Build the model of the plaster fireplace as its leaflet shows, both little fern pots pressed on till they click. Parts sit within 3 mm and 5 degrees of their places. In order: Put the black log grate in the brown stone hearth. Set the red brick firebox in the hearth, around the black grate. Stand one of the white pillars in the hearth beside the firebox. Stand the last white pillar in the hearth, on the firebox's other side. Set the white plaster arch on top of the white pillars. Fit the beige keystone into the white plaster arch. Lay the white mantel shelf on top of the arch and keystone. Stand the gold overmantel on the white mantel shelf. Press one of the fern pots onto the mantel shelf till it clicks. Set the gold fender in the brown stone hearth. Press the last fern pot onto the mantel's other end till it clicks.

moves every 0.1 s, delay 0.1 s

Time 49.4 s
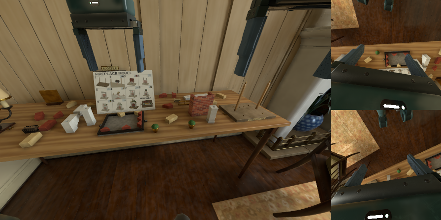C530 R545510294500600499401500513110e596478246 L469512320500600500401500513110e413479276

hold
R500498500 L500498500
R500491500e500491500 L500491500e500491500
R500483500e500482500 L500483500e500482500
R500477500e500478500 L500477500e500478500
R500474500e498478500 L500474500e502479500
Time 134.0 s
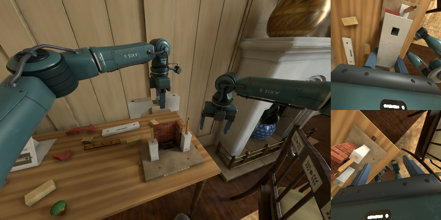C530 R553581342502600505594499465088e602523285 L496556356500600499531499405040e437512312

R523493510507533496500e501490496 L532498486
R524493510506533495500 L520507491499500500500
R524493510505533494500 L509513496
R525493509504533493500 L503512499
R527491509504532493500 L500506499
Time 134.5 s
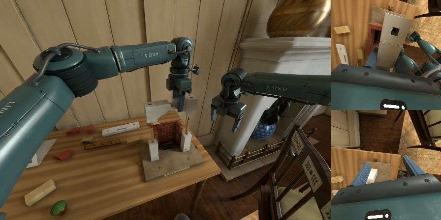C530 R565578348516598511555500417088e603519283 L512557350501600499531499405040e448512312

R528490508503531493500
R528491508502529493500
R525492507501524494500 L500498500
R519493504500516496500
R512496502500509498500
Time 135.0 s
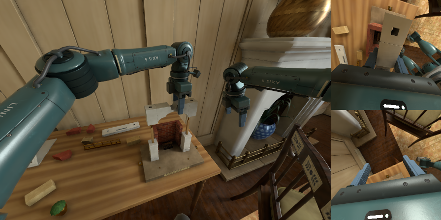C530 R580573352532595501503500400088e598517286 L512559350501600499531498405040e447513312

R505498501
hold
hold
L500499500
L499502500
L499504499
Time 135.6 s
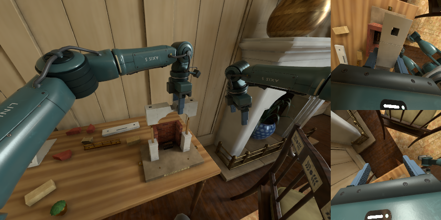C530 R583572353534594499495500400088e597517286 L512559350501600499531498405040e447513312

L499504499501500501500
L499504500
L499504500
L499504499500500501500
L499504499
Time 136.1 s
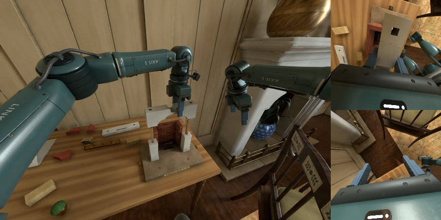C530 R583572353534594499495500400088e597517286 L511562350501600500531500405040e446514313

L500504500
L500504500
L500504500
L500503499e500498499
hold
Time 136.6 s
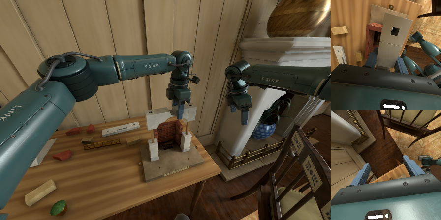C530 R583572353534594499495500400088e597517286 L511565350500600500531500405040e446516313

hold
hold
L499502500
L499508500499501501500
L500516500
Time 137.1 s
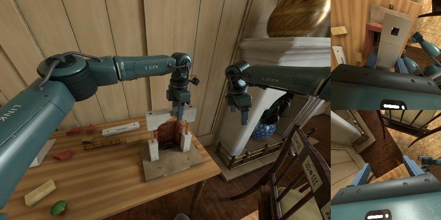C530 R583572353534594499495500400088e597517286 L511567350500600500531500405040e446515313

L500523499
L500529499
L500532499
L500528499
L500520499
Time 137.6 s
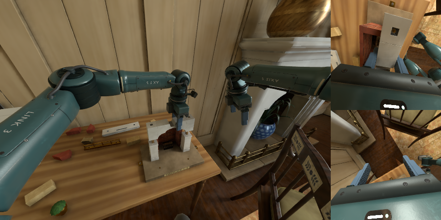C530 R583572353534594499495500400088e597517286 L511582350499600500530500405040e445522315

L500513499
L500509499
L500506499
L500504499
L500502499
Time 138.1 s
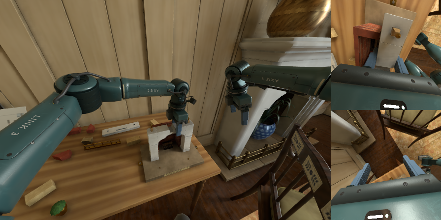C530 R583572353534594499495500400088e597517286 L511589350500600499530500405040e445526316

hold
hold
L500498500500500500500
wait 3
L500500500500500500518
hold
hold
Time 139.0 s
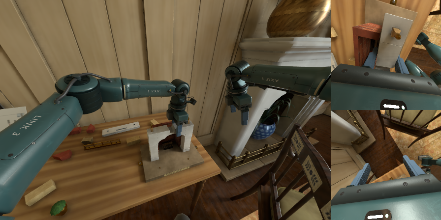C530 R583572353534594499495500400088e597517286 L511589350499600500531500405042e446526316

hold
L500500500
L500493499500500499500
L500485499500500499526
L499475500
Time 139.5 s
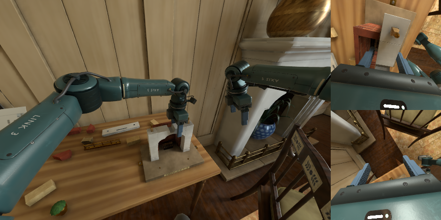C530 R583572353534594499495500400088e597517286 L511587350500600500531500405058e445525316

L499467501
L496463505500497499500
L490465510501494498500
L478478520501490496500
L467493529502486495500
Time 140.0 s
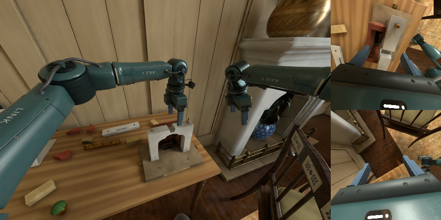C530 R583572353534594499495500400088e597517286 L508570353502600501536500407084e443518314

L463512531502485495500
L466527526502486496500
L478530515502490497500
L490524505502495498500
L497514501501498500500
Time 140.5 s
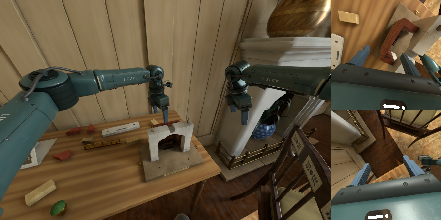C530 R583572353534594499495500400088e597517286 L493578365509599505556499417084e430523315

L500505500500499500500
hold
hold
hold
B501502502
B502505505
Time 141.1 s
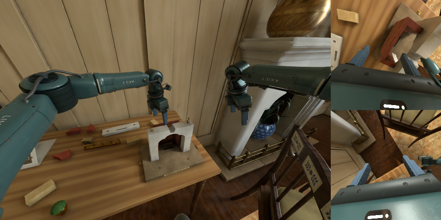C530 R583572353534594499495500400088e597517286 L492581365510599506558499418084e429525315

L499500500 B503510509
B505514513
B506519517
B507523520
B508526523
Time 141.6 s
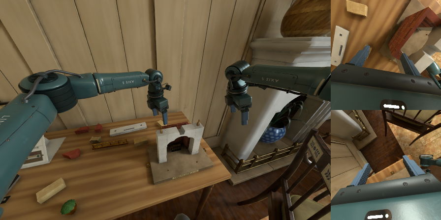C530 R583572353534594499495500400088e597517287 L492581365510599506558499418084e428525315

B510529526
B510531529
B511534531
B511536533
B512537534
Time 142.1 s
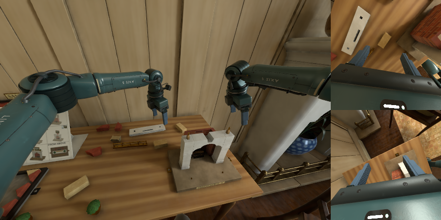C530 R583572353534594499495500400088e597517287 L492581365510599506558499418084e428525315

B512538534
B512538534
B512538534
B511536533
B511535532
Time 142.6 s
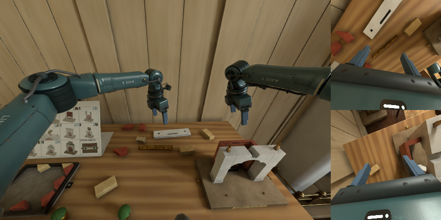C530 R583572353534594499495500400088e600517284 L492581365510599506558499418084e432525315

B510533531
B510531528
B509528525
B508524522
B507520519
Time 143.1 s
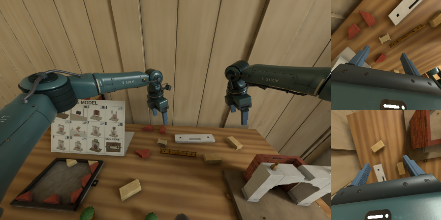C530 R583572353534594499495500400088e599517285 L492581365510599506558499418084e431525315

B506517515
B504513511
B502508507
B501503504
R501500500500500500500
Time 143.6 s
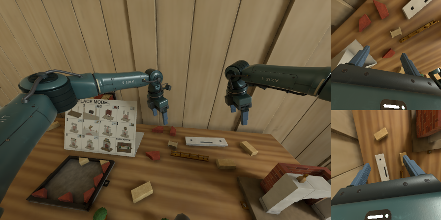C530 R583572353534594499495500400088e597517286 L492581365510599506558499418084e429525315

hold
hold
hold
L504500500500499500500
L509503499501497499500
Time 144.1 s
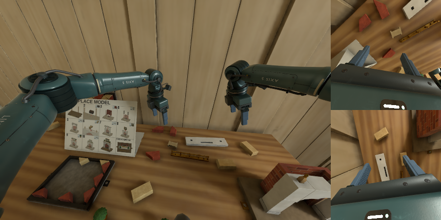C530 R583572353534594499495500400088e597517287 L492581365510599506558499419084e429525315

L515517497502492498500
L520532495503486496500
L523541492505480495500
L523543489507476494500
L521540484508476494500
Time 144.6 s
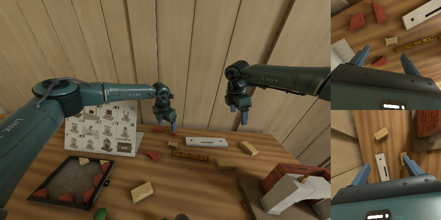C530 R583572353534594499495500400088e597517287 L502596363513598515576500435084e431529316

L517536482507477495500
L511535489506480497500
L506535499505484498500
L503529505503490498500
L502522506
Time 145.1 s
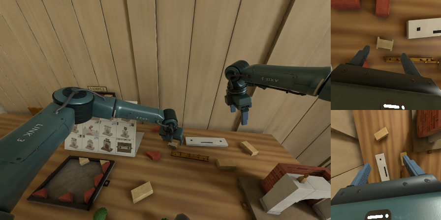C530 R583572353534594499495500400088e597517287 L509616358511594531594500466084e436535318

L501512504501499500500
hold
hold
hold
L500504502
L500509505499499500500
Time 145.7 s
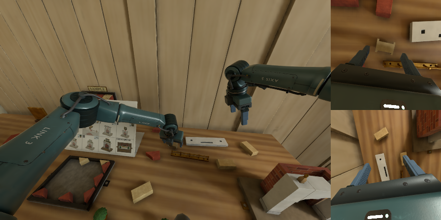C530 R583572353534594499495500400088e597517287 L509620359511594533595500468084e439539318

L500515507
L501518509
L501516507e507509500
L501511505e506506500
L501506502e504502500
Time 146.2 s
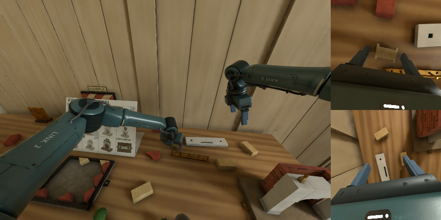C530 R583572353534594499495500400088e597517287 L509627363510594532595500469084e442544318

hold
hold
hold
L500499500500500500460
L500499500500500500460
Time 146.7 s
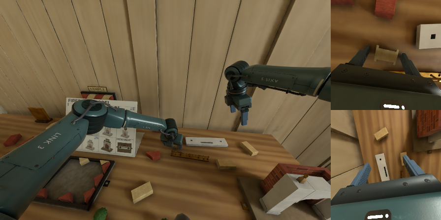C530 R583572353534594499495500400088e597517287 L509629364511594532595500469083e443545318

L500500500500500500460
L500500500500500500460
L500500500500500500460
L500500500500500500460
L500500500500500500490
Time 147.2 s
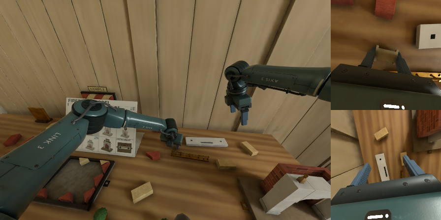C530 R583572353534594499495500400088e597517287 L509629364511594532595500469051e443545318

L500500500500500500490
R500501500 L500499500500500500490
R498507503 L500493500
R494516507 L500484500
R485528512 L499474500500502500500
R476539517 L498466498500505500500
R469544519 L493466493500509500500
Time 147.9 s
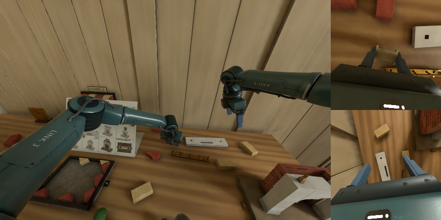C530 R580579356534594498495500400088e594521290 L509622363511594532595500468051e441541318

R464545520 L488472487500513500500
R463546519 L480484479500517500500
R465547517 L473494473499520500500
R475548513500499500500 L470496473499519500500
R486548509 L471493477500516500500
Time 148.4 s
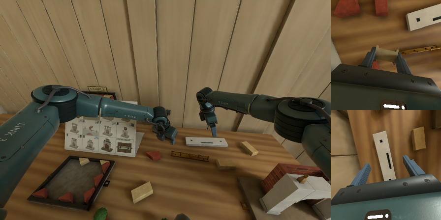C530 R562604366534594498495500400088e573537301 L501611355519594528583500444051e424533315

R497537504 L478492484500511500500
R503523501 L486493491499506500500
R504510501 L494495497
R501503501
L500500500
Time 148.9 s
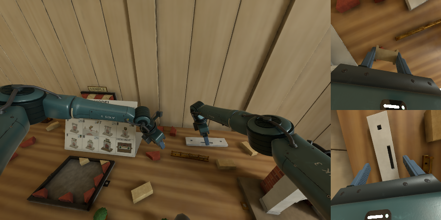C530 R559621369534594498495500400088e565548302 L491607347524594524571500430051e411531311

hold
R500500500
R502504499
R503509499
R505515499
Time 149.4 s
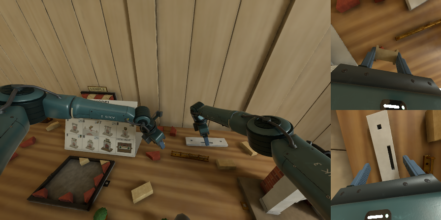C530 R559622369534594498495500400088e565549302 L491607347524594524571500430051e411531311

R505519499501499500500
R505517499
R504511500 L500500500
R502505500
hold
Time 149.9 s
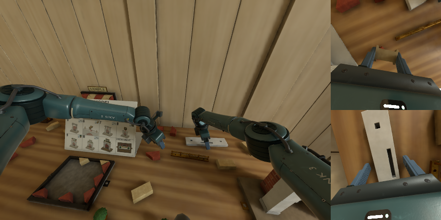C530 R562630368534594499496501400088e565553302 L490607347524594524571500430051e411531310

hold
R500500500500500500460
R500500500500500500460
R500500500500500500460
R500500500500500500460
R500500500500500500460
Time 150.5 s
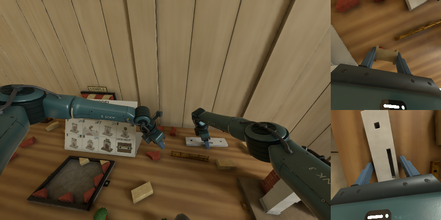C530 R562630368534594499496501400074e565554301 L490607347524594524571500430051e411531310

R500500500500500500460
R500500500500500500490
R500500500500500500490
R500498500500500500490
R500491500
R500482501500499500500
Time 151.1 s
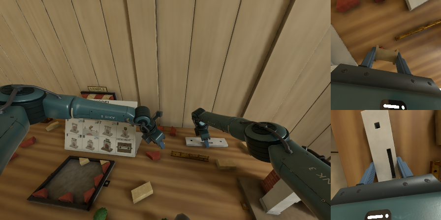C530 R562630368534594499496501400056e566554301 L490607347524594524571500430051e411531310

R500474501500492500500
R500469501500484500500
R501468501500476500500
R500470501499469500500
R501473500499466500500
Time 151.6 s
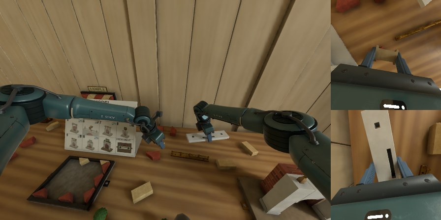C530 R562619368534594505513501401056e575543300 L490607347524594524571499430051e411531310

R501475500500466500500
R501477499500466500500
R501479498500466500500e525483487
R502480497500465499500 Le502496500
R502480496500465499500
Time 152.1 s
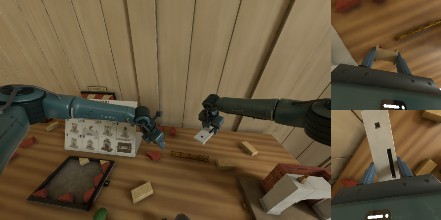C530 R562605368524594524570500429056e590532294 L490607347524594524571499430051e411531310

R501481496499466500500
R502482495499466500500
R502482494500466500500
R503482494500466500500
R504483493500465500500
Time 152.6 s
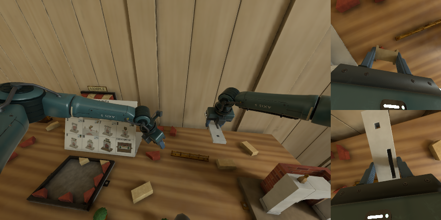C530 R563594365502594534600500493056e603529285 L490607347524594524571499430051e411529310

R504483492500465500500
R505483491500465499500
R506483491500465499500
R508483491500466500500
R509483490500466500500
